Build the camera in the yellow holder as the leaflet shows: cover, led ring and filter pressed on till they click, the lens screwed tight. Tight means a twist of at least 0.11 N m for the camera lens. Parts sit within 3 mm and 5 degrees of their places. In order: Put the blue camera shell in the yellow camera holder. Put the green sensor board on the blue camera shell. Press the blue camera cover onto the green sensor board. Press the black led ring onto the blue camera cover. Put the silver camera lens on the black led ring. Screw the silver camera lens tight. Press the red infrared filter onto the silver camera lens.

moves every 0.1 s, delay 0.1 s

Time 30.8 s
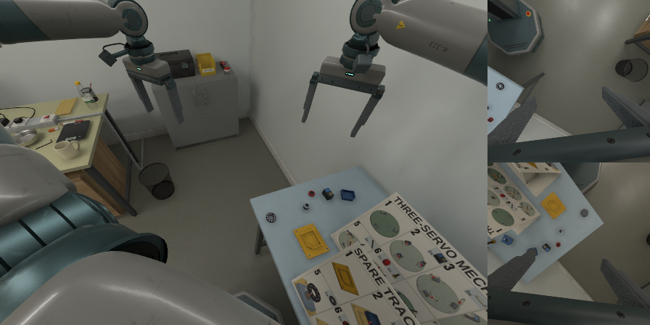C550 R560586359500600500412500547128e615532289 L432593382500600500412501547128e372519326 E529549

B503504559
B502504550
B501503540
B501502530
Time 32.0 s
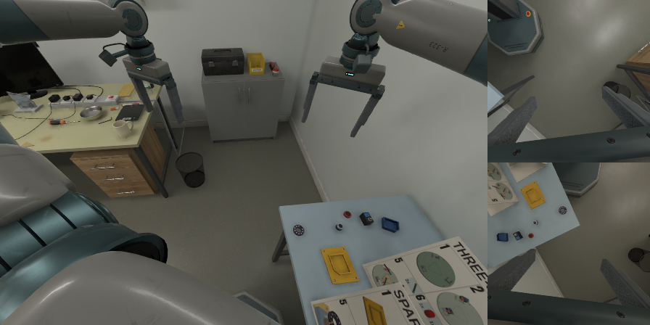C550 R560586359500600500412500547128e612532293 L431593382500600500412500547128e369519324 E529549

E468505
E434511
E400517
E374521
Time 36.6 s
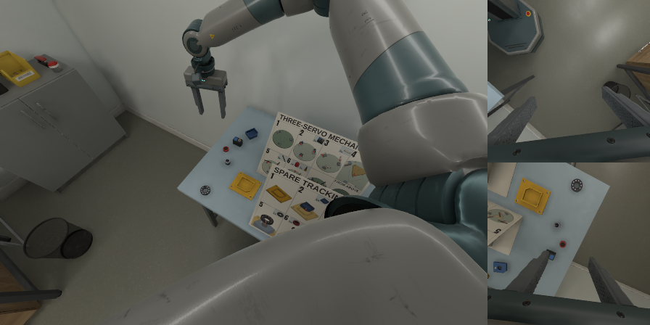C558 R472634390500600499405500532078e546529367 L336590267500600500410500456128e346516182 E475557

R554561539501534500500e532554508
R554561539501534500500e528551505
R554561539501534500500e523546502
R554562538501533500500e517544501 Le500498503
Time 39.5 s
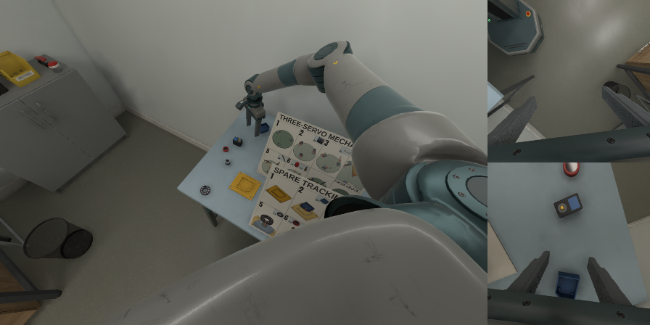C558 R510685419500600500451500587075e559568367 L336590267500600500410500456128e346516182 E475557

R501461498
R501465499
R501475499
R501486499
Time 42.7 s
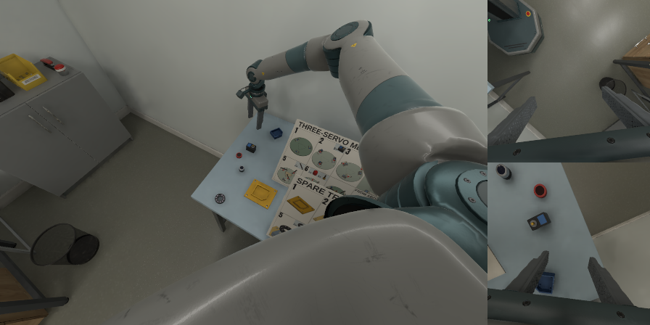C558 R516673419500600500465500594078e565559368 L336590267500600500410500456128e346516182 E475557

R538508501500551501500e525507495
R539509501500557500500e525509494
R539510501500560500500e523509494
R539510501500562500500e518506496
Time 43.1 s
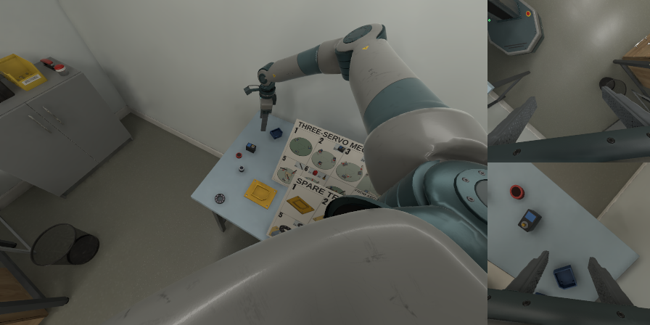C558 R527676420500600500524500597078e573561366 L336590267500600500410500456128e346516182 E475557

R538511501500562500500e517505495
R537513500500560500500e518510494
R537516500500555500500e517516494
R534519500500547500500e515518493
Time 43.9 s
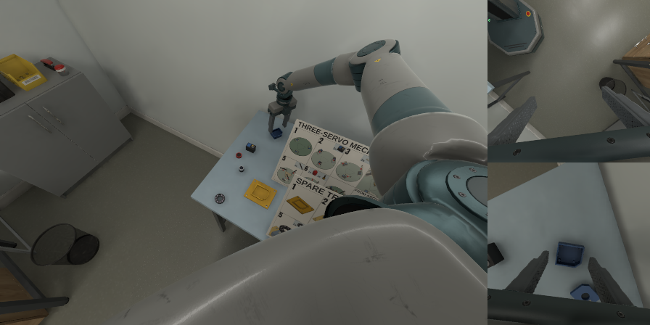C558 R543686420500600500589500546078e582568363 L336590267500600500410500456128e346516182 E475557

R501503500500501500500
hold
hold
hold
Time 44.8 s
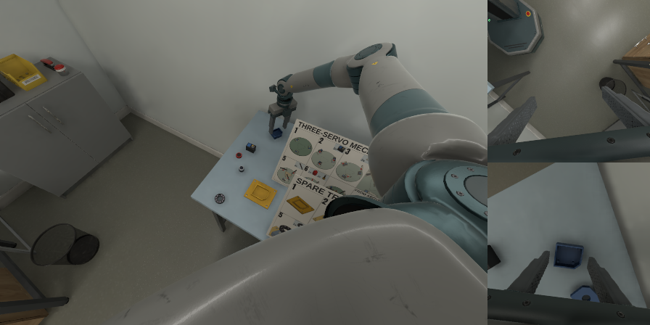C558 R543686420500600500589500545075e582568363 L336590267500600500410500456128e346516182 E475557

R501469499
R501461499
R501462498
R500469498
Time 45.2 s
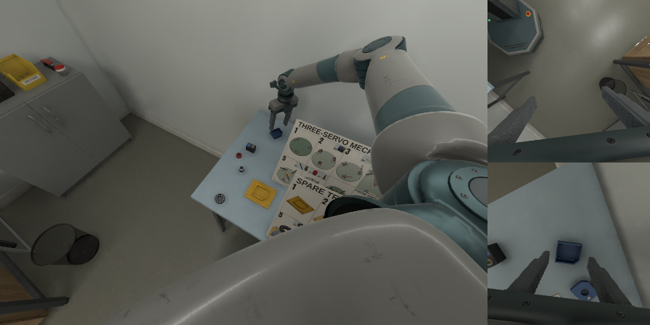C558 R543678420500600500589500545075e586561363 L336590267500600500410500456128e346516182 E475557

R501481499
R501490499
hold
hold
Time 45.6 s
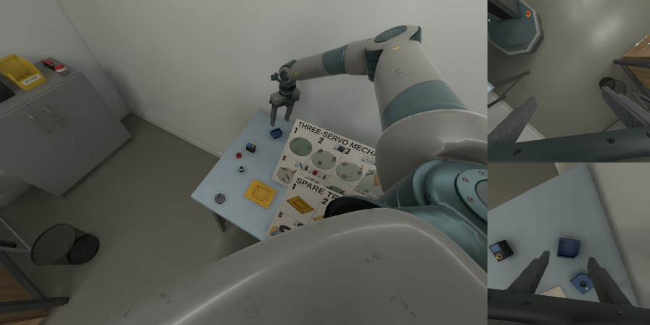C558 R544672420500600500589500545075e587559362 L336590267500600500410500456128e346516182 E475557

hold
B499500501
B496498510
B489494526
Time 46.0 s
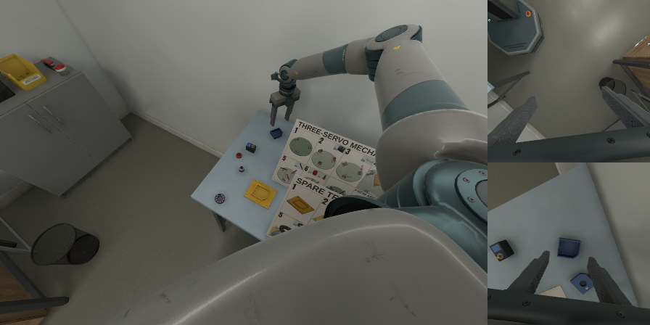C558 R544672420500600500589500545075e588559362 L336591267500600500410500456128e346516182 E475557

B481490545
B475487558
B472485565
B472485565
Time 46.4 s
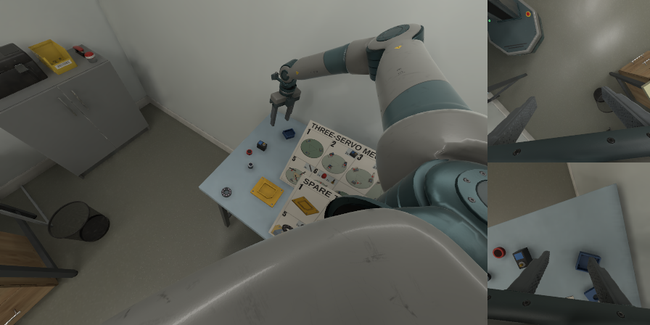C558 R544671420500600500589500545075e589558362 L337590266500600500410500456128e346516181 E475557

B475487559
B480490547
B488494530
hold
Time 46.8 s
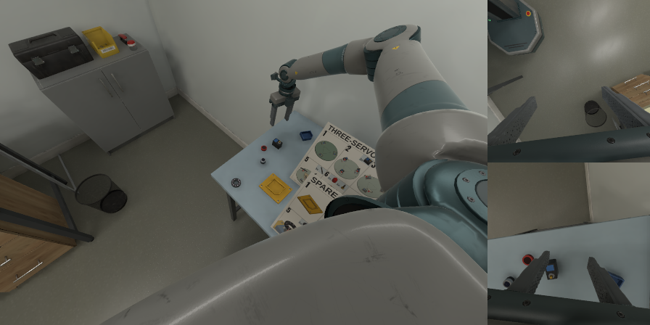C558 R543672421500600500589500545075e586559364 L336590268500600500410500456128e345516184 E475557

hold
hold
hold
hold
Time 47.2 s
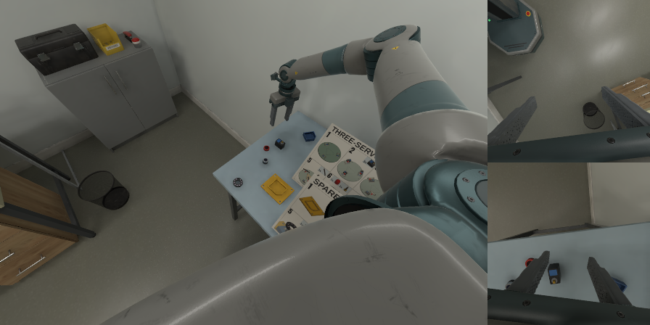C558 R544672420500600500589500545075e588559362 L336591267500600500410500456128e346516182 E475557

hold
hold
hold
hold
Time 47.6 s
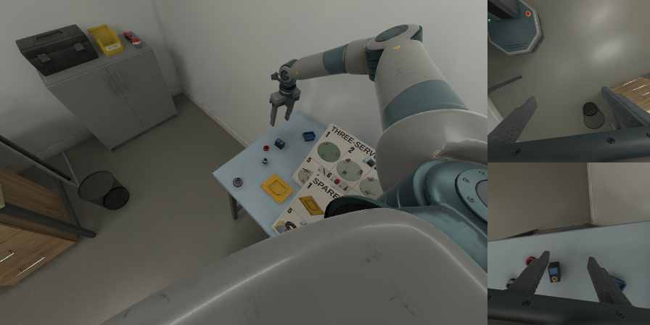C558 R543672420500600500589500545075e587559363 L336590267500600500410500456128e346516182 E475557

hold
hold
hold
R512501497500501500503
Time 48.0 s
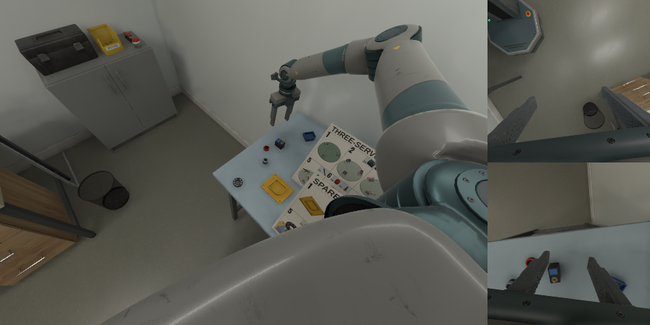C558 R544672420500600500589500545077e587559362 L336590267500600500410500456128e346516182 E475557

R526503496500503500500
R549508493500508500500
R569511491500513500500
R583514488500517500500
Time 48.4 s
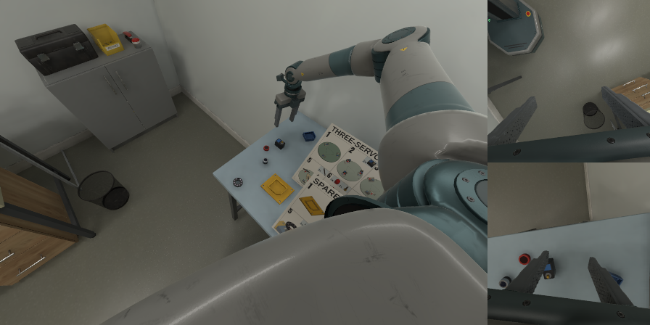C558 R555674419500600500592500540078e595559359 L336591267501600500410500456128e346516182 E475557

R589516487500519500500
R583521487500518500500
R573524489500515500500
R551526493
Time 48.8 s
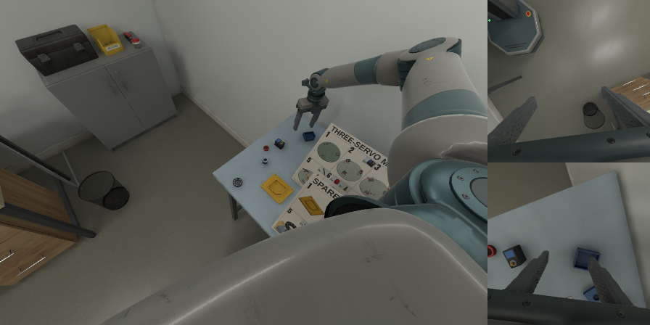C558 R582681416500600500598501520078e607562353 L336590267500600500410500456128e345516182 E475557

R531525496501505500500
R514518497e497510500
Re495504503
hold
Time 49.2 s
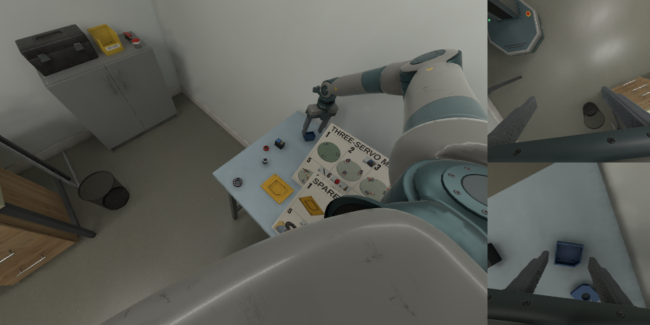C558 R588687415499600500598501517078e609566351 L336590267500600500410500456128e346516182 E475557

hold
hold
hold
R499507500500500500497
R498515501
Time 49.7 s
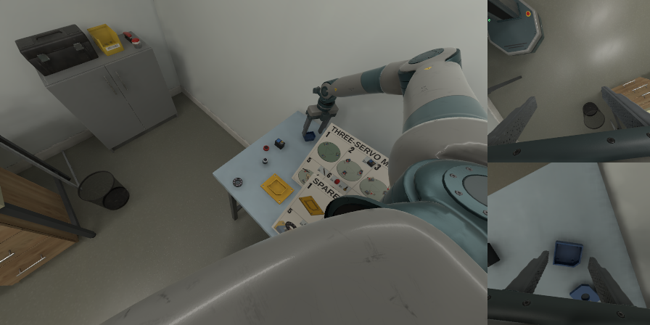C558 R588687415500600500598500517076e608566351 L336590267500600500410500456128e346516182 E475557

R498519501
R499517500
R499510500
hold
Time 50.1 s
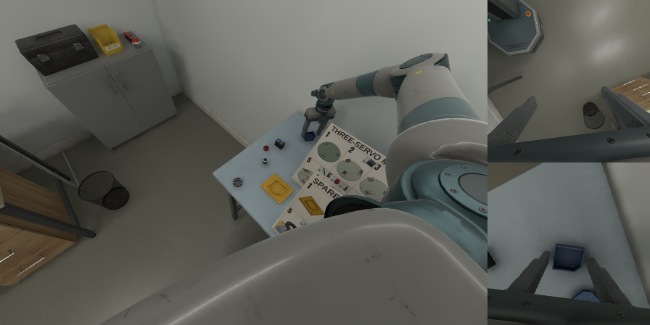C558 R587693415500600500598500517075e605570352 L336590267500600500410500456128e346516182 E475557

hold
hold
hold
hold
R500499499500500500460
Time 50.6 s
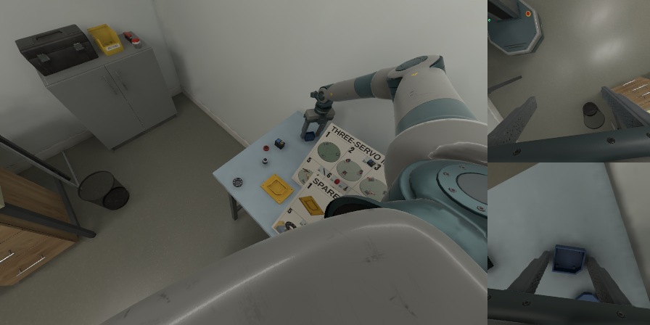C558 R587693415500600500598500517075e605570353 L336590267500600500410500456128e346516182 E475557

R500499499500500500460
R501499499500500500460
R501499499500500500490
R500493498500501500490
R499482498500502500490
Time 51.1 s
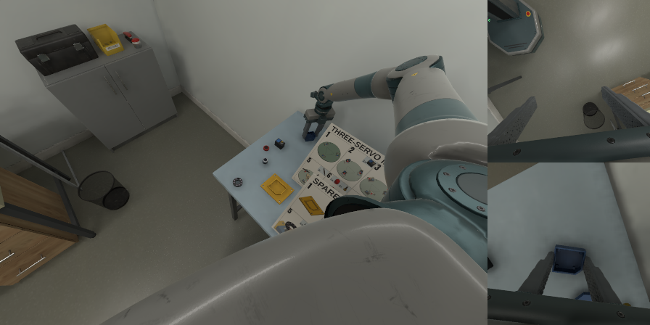C558 R587693415500600500598500517057e605570353 L336590267500600500410500456128e346516182 E475557

R494466493500509500500
R486451484500522500500
R475448473500534500500e528467486
R465456463500542500500
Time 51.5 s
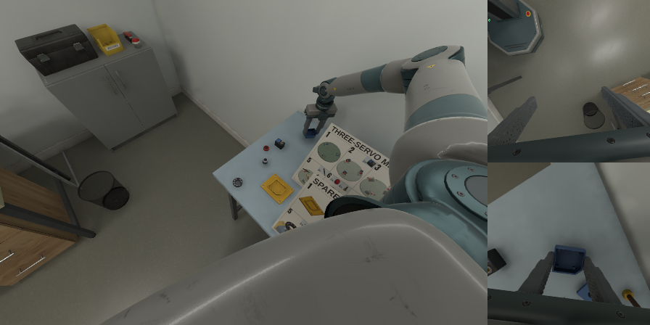C558 R584681412500600501600500500057e612561350 L336590267500600500410500456128e346516182 E475557

R458469457499545500500
R453481453499546500500
R450490450499547500500e508500494
R449496444499543501500e508510493
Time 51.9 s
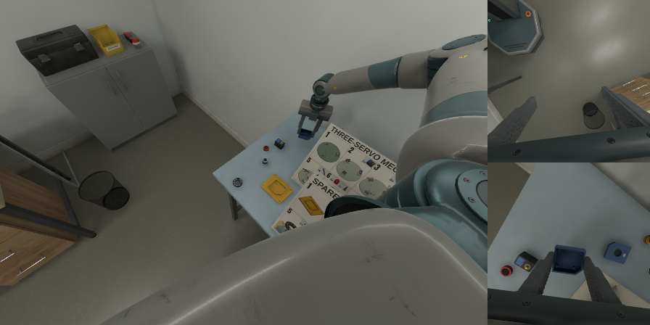C558 R568673397501600500586500448057e617556347 L336590267500600500410500456128e346516183 E475557

R449498438500536501500
R451498432500525501500
R453498427
R456499424499507501500
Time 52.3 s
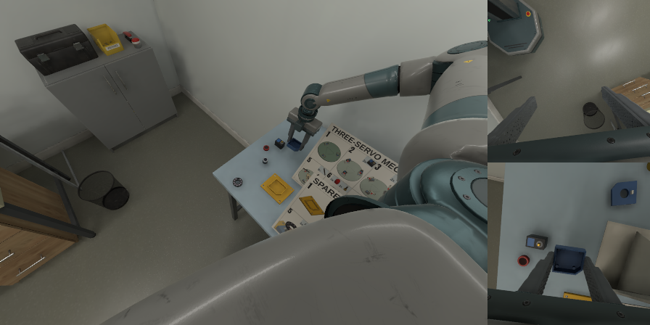C558 R553673376500600501569501428057e618559345 L336590267500600500410500456128e346516183 E475557

R460500421
R464504420e487511508
R467509419
R472519428
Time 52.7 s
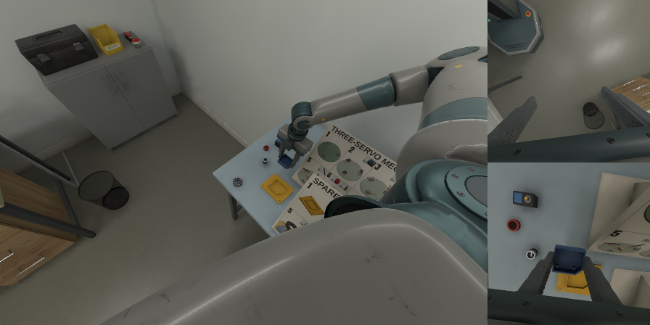C558 R542675352500600500568500427057e616563347 L336590267500600500410500456128e346516183 E475557

R478530440
R485535459
R492534476
R497525488500500500500
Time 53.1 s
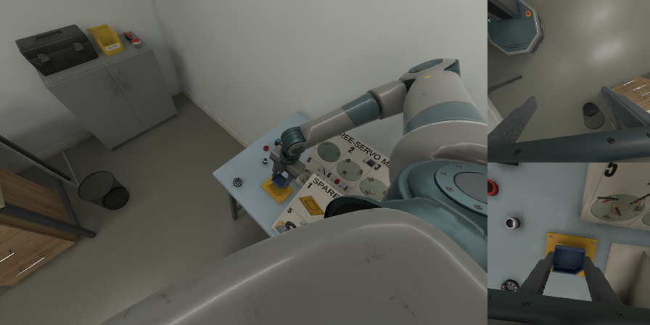C558 R538685339500600500568500427057e610572349 L336591267500600500410500456128e346516183 E475557

R499515495
hold
hold
hold
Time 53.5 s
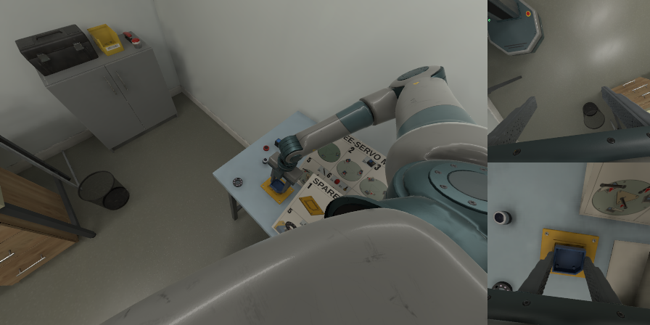C558 R537688339500600500568500427057e608575350 L336590267500600500410500456128e346516183 E475557

hold
R501500501
R501501502
R501504502e496499503
R501507501
R501509500
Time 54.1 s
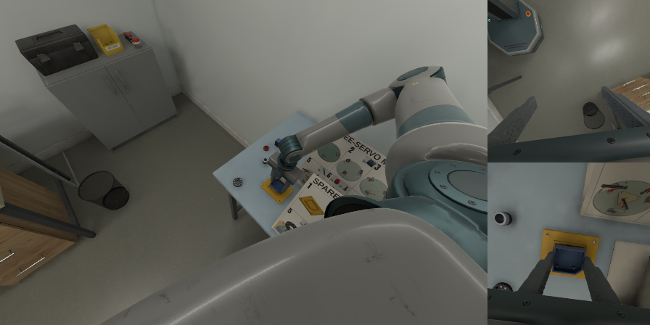C558 R537689340500600500568500427057e608575350 L336590267500600500410500456128e346516183 E475557

R501509499
hold
R501503499
hold
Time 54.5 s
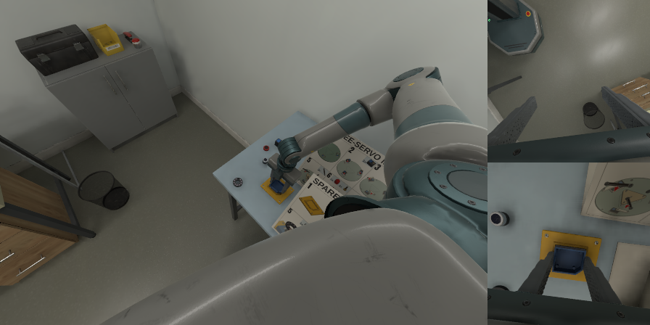C558 R537691339500600500568500427057e607576350 L336590267500600500410500456128e346516183 E475557

hold
hold
R501500499500499500513
hold
hold
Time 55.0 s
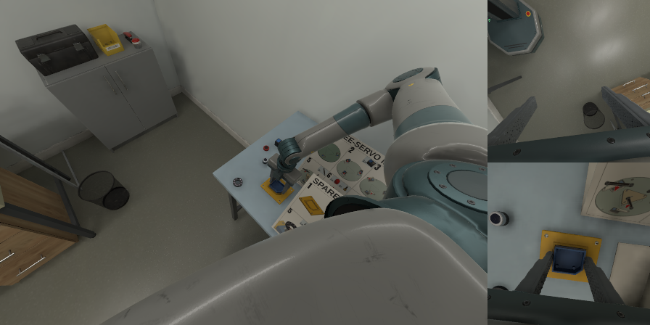C558 R537691339500600500568500427070e607576350 L336590267500600500410500456128e346516183 E475557

hold
R500498500
R501487501
R502474504
R507459517500499500500e516472497
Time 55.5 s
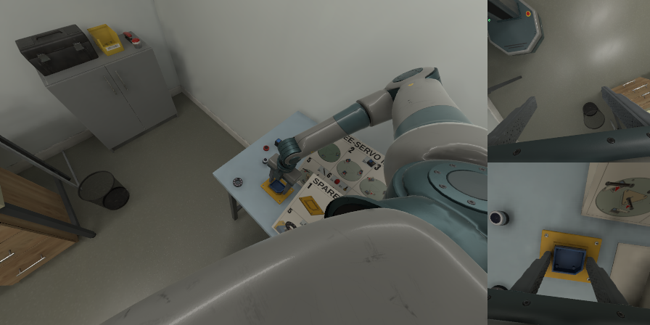C558 R537690340500600500569500427070e608574350 L336590267500600500410500456128e346516183 E475557

R513451533500497500500e521464494
R520456552500494500500e521462493
R524467566500492500500e519466493
R528481576500489500500
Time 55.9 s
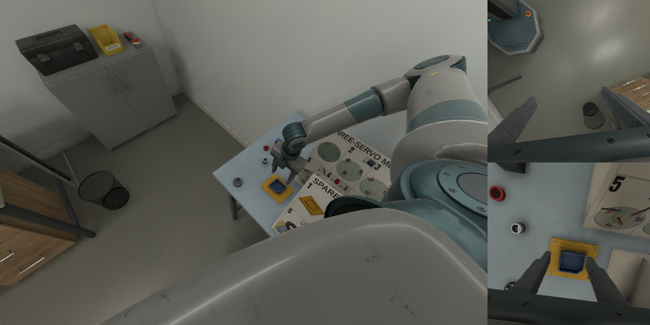C558 R541676350500600500571500430070e614564348 L336590267500600500410500456128e346516183 E475557

R530490581500487500500
R530495584500485500500
R531497584500485500500
R531498584501485500500
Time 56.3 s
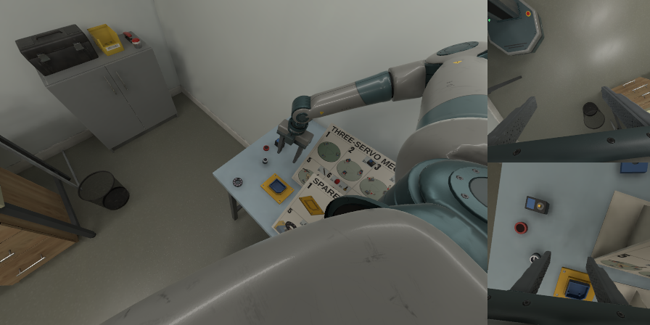C558 R549673375500600499580499440070e615559348 L336590267500600500410500456128e346516183 E475557

R534498582501485500500e483499512
R542499575501484500500
R552499565501484500500
R566499540501484500500
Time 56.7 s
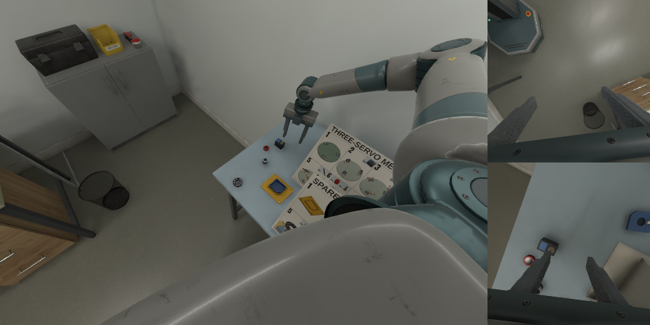C558 R560673400500600499589499454070e612560350 L336591267500600500410500456128e346516182 E475557

R576499514501484500500
R581499487501485500500
R581499469501485500500
R579499458501485500500
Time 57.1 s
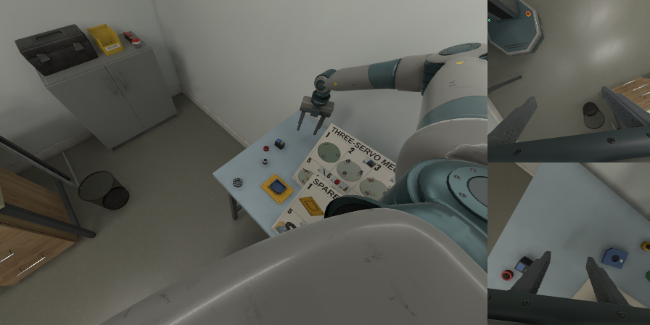C558 R582673405500600499595500469070e622560342 L336591267500600500410500456128e346516182 E475557

R576500452501484500500
R575500451501485500500
R575500451500485500500
R575504451500487500500
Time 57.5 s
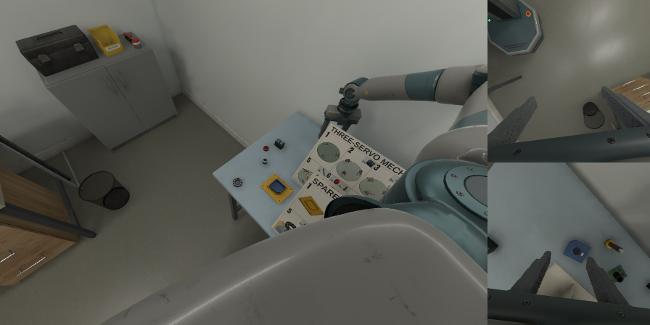C558 R606674392500600500599500485070e637557326 L336591267500600500410500456128e345516183 E475557

R572509452500489500500
R564520457
R552529465500495500500
R535534477
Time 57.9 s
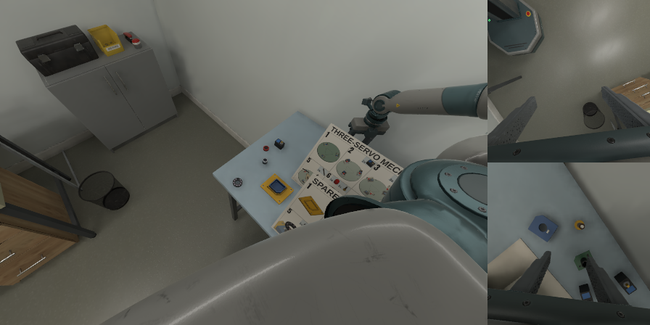C558 R627677378499600500600501496070e645555315 L336591267500600500410500456128e345516183 E475557

R520532487
R508522494
R503511497500500499500
hold
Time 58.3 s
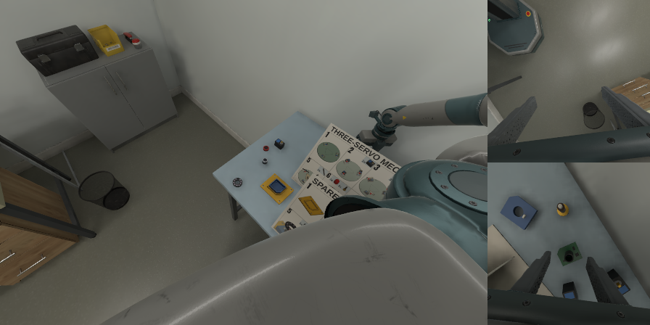C558 R634687374499600500600501498070e644557316 L336591267500600500410500456128e345516183 E475557

hold
hold
hold
hold
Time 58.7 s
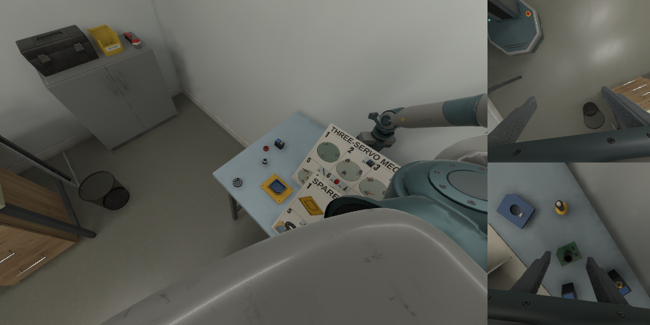C558 R634687374500600500600500498070e644557316 L336591267500600500410500456128e345516183 E475557

hold
hold
R499500499
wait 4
R501506499500500500464
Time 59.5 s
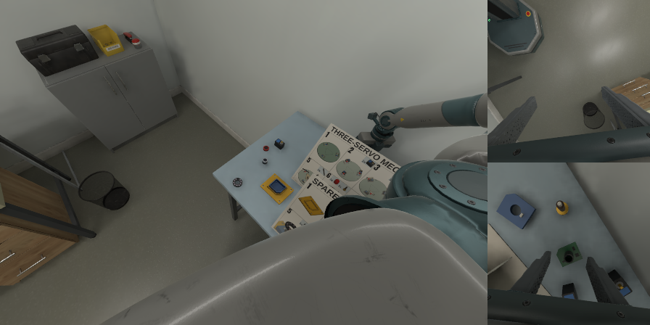C558 R634688374500600500600500498070e644557317 L336591267500600500410500456128e345516183 E475557

R501513498
R501516498
R500514499
hold
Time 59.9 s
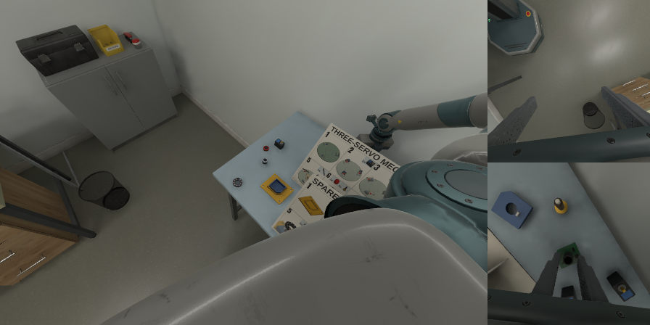C558 R634692373500600500600500498034e642559319 L336591267500600500410500456128e345516183 E475557

hold
hold
hold
R500499499500500500466
hold
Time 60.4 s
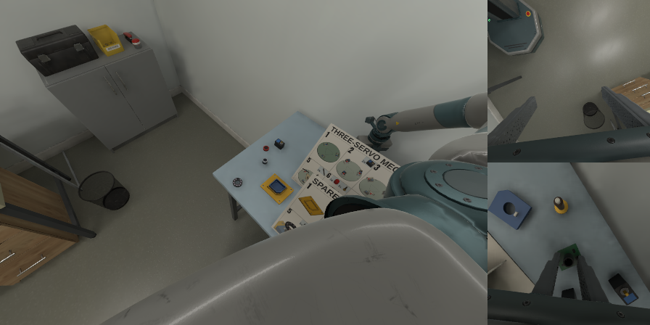C558 R634693373500600500600500498034e641560320 L336591267500600500410500456128e345516183 E475557

hold
hold
R500497499
R499486500501499500500
R497472501501495500500
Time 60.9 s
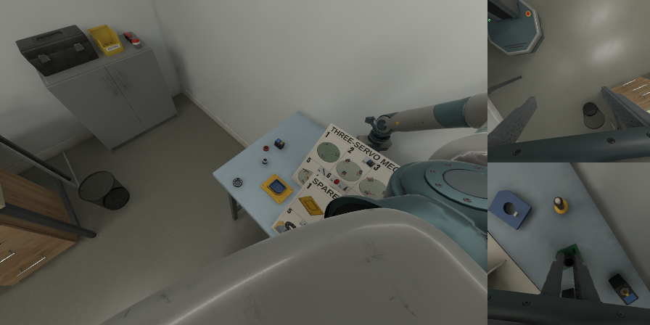C558 R634693373500600500600500498019e642559319 L336591267500600500410500456128e345516183 E475557

R487454508500484500500
R474443515500470500500
R458445526500456500500
R445457534500445500500
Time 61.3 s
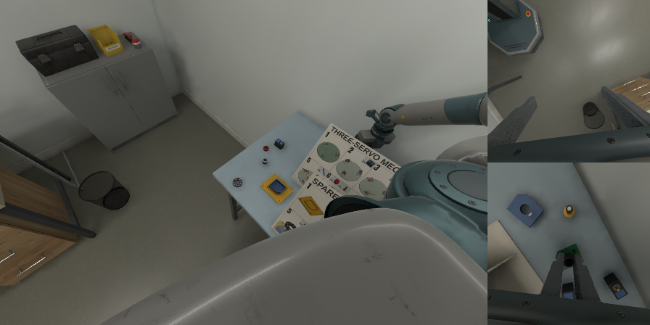C558 R628678378500600501597500523019e645555314 L336591267500600500410500456128e345516183 E475557

R435473541499439500500
R430486544499436500500
R427493546500436500500e463510552
R427497546500436500500e457509554
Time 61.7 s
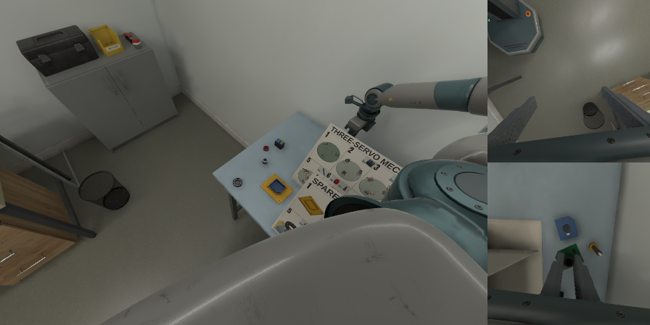C558 R610671389500600500570500572019e638558325 L336591267500600500410500456128e345516183 E475557

R427497546501437500500e452508555
R426497544501439500500e448509554
R421498538501449500500
R418499527501461500500
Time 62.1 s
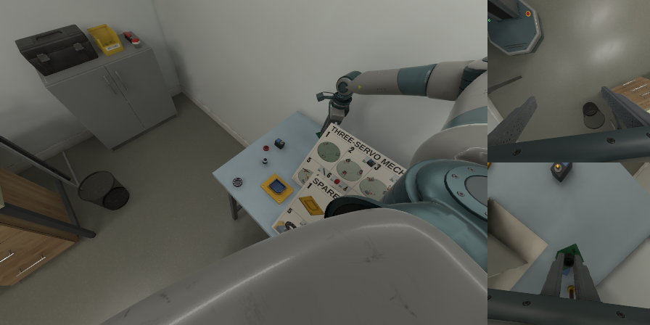C558 R588670402500600500510500599019e623559341 L336590267500600500410500456128e346516183 E475557

R419499503501477500500
R425499476
R438498448
R451498429e503497498
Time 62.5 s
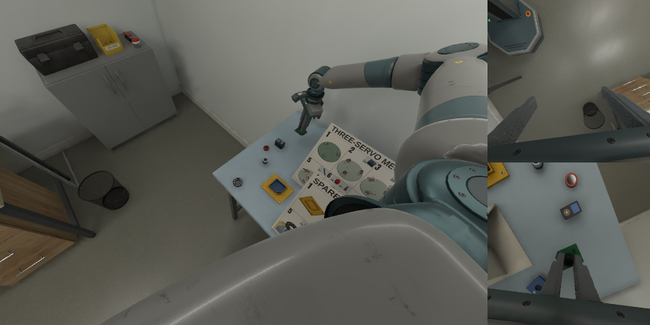C558 R561670401501600501484499599019e614561348 L336590267500600500410500456128e346516182 E475557

R461498418
R467499413499500501500
R469500412
R470501412
